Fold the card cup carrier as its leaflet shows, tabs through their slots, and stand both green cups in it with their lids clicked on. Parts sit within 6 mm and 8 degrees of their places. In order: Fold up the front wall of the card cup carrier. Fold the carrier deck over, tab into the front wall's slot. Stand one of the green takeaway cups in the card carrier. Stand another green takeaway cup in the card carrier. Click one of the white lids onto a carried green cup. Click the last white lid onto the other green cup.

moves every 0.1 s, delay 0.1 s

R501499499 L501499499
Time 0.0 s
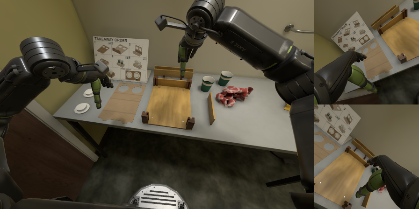C547 R523560358500600500508500600096t515488623i521606624m504606625r487607622l472604602e585540300 L447577333500600500492500400096t515512623i521394624m504394625r487393622l472396602e381565285

hold
R499501498499499501500
R496504496498499503500
R493506494497498505500e503503499
R490509491495497507500e503503499
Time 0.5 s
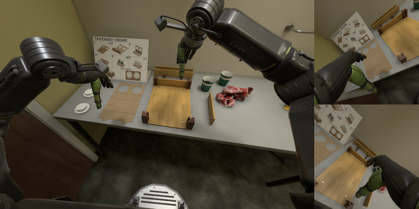C547 R521562357496600497506503600096t515488623i521606624m504606625r487607622l472604602e586541300 L447577333500600500492500400096t515512623i521394624m504394625r487393622l472396602e382565285

R487511489494496509500e504505499
R484514486492496511500e504507499
R481514484490496513500e504507499
R479514481488496515500e506509498
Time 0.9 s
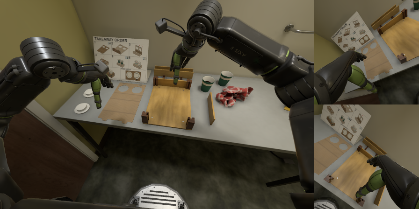C547 R513568351480597484498516599096t515488623i521606624m504606625r487607622l472604602e587543300 L447577333500600500492500400096t515512623i521394624m504394625r487393622l472396602e381565285

R477513477487497517500e506509498
R475512474485497519500e506511498
R474508471483498521500e506512498
R474504470480500523500e507513497
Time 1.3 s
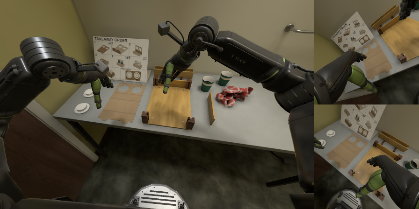C547 R499573338452578459485539591096t515488623i521606624m504606625r487607622l472604602e590548299 L447577333500600500492500400096t515512623i521394624m504394625r487393622l472396602e381566285

R475499469478501524500e508513496 Le500499500
R476494469476503525500e508514496
R478489472473505525500e509513495
R481484476470507525500e508513495
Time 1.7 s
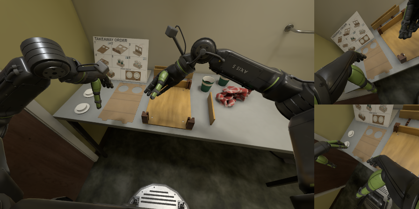C547 R488569326430542441472559575096t515488623i521606624m504606625r487607622l472604602e594553297 L447576333500600500492500400096t515512623i521394624m504394625r487393622l472396602e381565285

R485479482467509526500e510515493
R489477489465511526500e509516493
R493477498463514524500e508516493
R497476508461516523500e509515492
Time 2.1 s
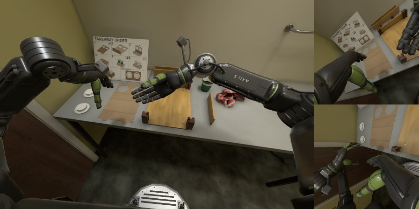C547 R482557322416481449455578544096t515488623i521606624m504606625r487607622l472604602e598560294 L447577333500600500492500400096t515512623i521394624m504394625r487393622l472396602e381565285

R501469520457519523500e506511494
R505462531451521524500e505508495
R509460539448522524500e503504497
R514466543446521524500e503500498
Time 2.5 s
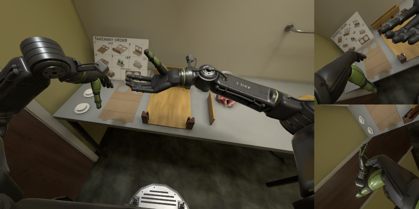C547 R484541337425434508434575504096t515488623i521606624m504606625r487607622l472604602e601563292 L447577333500600500492500400096t515512623i521394624m504394625r487393622l472396602e381565285

R519480543444519524500
R522494539444517523500
R524507533445517523500
R523519525446516521500
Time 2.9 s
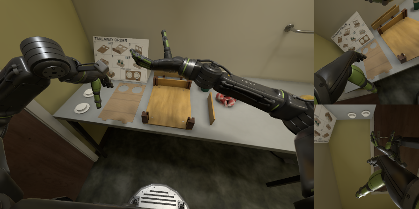C547 R494538358460452578410536475096t515488623i521606624m504606625r487607622l472604602e602562291 L447577333500600500492500400096t515512623i521394624m504394625r487393622l472396602e381565285

R522530517446515520500
R520536507448516518500
R518540497449516516500
R516542488452516514500
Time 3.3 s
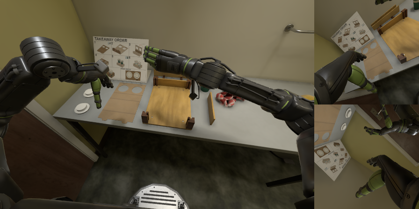C547 R504556363486520597401491488096t515488623i521606624m504606625r487607622l472604602e603561290 L447577333500600500492500400096t515512623i521394624m504394625r487393622l472396602e381565285

R515541479454516512500
R514539473457515509500
R513535468460515507500
R513531464463515504500
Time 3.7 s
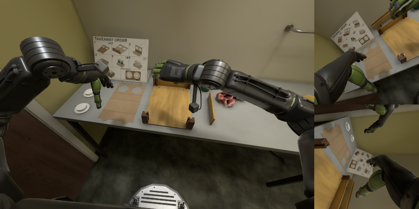C547 R511578348500579561406480526096t515488623i521606624m504606625r487607622l472604602e603562290 L447577333500600500492500400096t515512623i521394624m504394625r487393622l472396602e381565285

R513527462466514501500
R512521463470513500500
R512516464473512499500
R512513466476511497500e498501501
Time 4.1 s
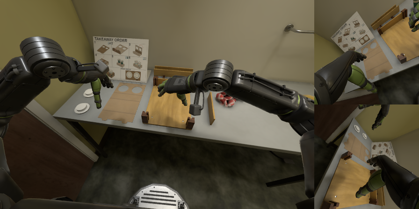C547 R517588331509598520413498549096t515488623i521606624m504606625r487607622l472604602e604561289 L447577333500600500492500400096t515512623i521394624m504394625r487393622l472396602e381565285

R511509469480509496500
R510507473483507496500
R509504477486506497500
R507503481489505497500
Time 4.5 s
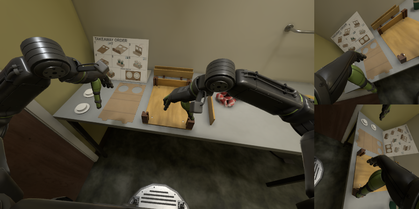C547 R521591319515599495419515557096t515488623i521606624m504606625r487607622l472604602e604561289 L447577333500600500492500400096t515512623i521394624m504394625r487393622l472396602e381565285

R506501486492504497500
R504500491495502498500e498502501
R502500495498501499500
hold
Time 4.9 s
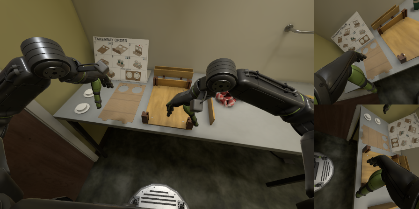C547 R522592315517598488421521558096t515488623i521606624m504606625r487607622l472604602e604562289 L447577333500600500492500400096t515512623i521394624m504394625r487393622l472396602e381565285

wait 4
R501498498
hold
hold
hold
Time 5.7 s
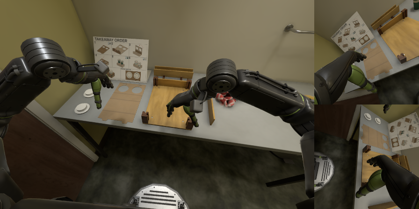C547 R522592315517598488421521558096t515488623i521606624m504606625r487607622l472604602e604562289 L447577333500600500492500400096t515512623i521394624m504394625r487393622l472396602e381565285

B502499503
B510496513
B521491528
B533486543
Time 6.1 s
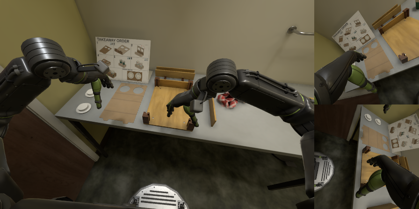C547 R523592316517598489421521558096t515488623i521606624m504606625r487607622l472604602e605562291 L447577333501600501492501400096t515512623i521394624m504394625r487393622l472396602e382565287

B542482554
B549480563
B553479568
B553479569
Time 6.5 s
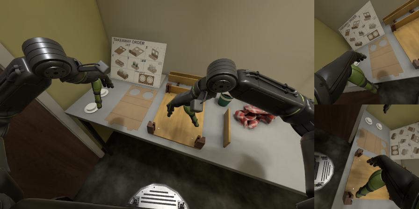C547 R522592315517598488421521558096t515488623i521606624m504606625r487607622l472604602e604562284 L447577333500600500492500400096t515512623i521394624m504394625r487393622l472396602e381565285

B551480566
R499498498500500500500 B546482561
B539484553
B530488540
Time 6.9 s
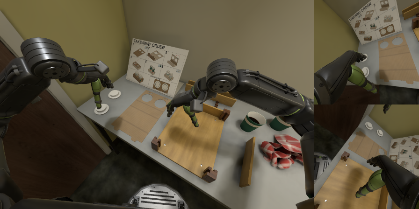C548 R522592315517598487421521558096t515488623i521606624m504606625r487607622l472604602e604562285 L447577332500600500492500400096t515512623i521394624m504394625r487393622l472396602e381565284

B519492525
hold
hold
hold
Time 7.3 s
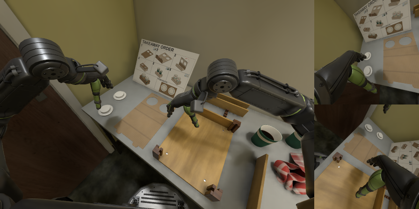C547 R522592314517598488421521558096t515488623i521606624m504606625r487607622l472604602e604561289 L447577332500600500492500400096t515512623i521394624m504394625r487393622l472396602e381565284

hold
hold
R501501502
hold
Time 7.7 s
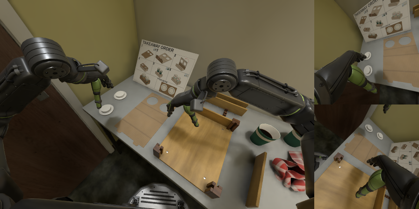C547 R522592315517598487421521558096t515488623i521606624m504606625r487607622l472604602e604562289 L447577333500600500492500400096t515512623i521394624m504394625r487393622l472396602e381565285

hold
hold
hold
hold
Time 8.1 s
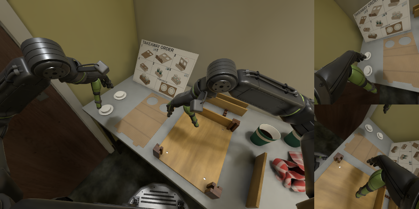C547 R522592315517598488421521558096t515488623i521606624m504606625r487607622l472604602e604562289 L447577333500600500492500400096t515512623i521394624m504394625r487393622l472396602e381565285

Li499500500m500507500r500502500
Li497500500m500533494r500520501l501508504
Li495500500m501555473r501551487l503537506
Li495500500m502549457r502561457l507561486
